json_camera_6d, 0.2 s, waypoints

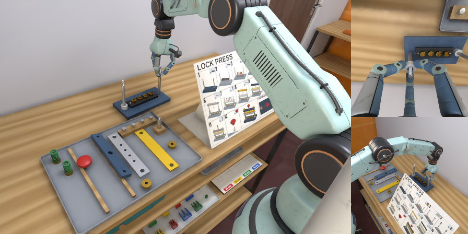R -61 -187 973, -10 75 65, -97 6 -22, 21, tips 0 -17 147, 17 9 147, -16 10 146. Base. Camera 612, 9 -76 -64
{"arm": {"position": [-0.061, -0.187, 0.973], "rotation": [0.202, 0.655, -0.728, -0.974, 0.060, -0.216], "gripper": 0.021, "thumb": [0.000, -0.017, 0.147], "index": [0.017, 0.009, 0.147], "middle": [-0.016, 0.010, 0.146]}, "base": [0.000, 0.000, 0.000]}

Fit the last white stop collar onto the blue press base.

{"arm": {"position": [-0.063, -0.166, 0.991], "rotation": [0.202, 0.655, -0.728, -0.974, 0.060, -0.216], "gripper": 0.006, "thumb": [0.000, -0.014, 0.145], "index": [0.011, 0.007, 0.144], "middle": [-0.010, 0.008, 0.144]}, "base": [0.000, 0.000, 0.000]}
